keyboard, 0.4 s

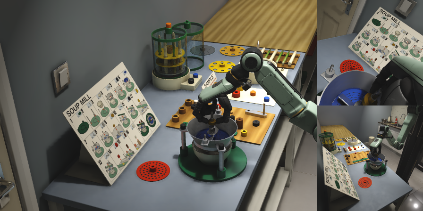R 130 900 1451, -4 99 -11, -98 -2 17, 12, tips 22 33 129, 24 76 130, 8 53 80, -14 51 71. Base. Camera 1059, -3 49 87, 100 6 0

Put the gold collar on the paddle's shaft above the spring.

> f11 x3
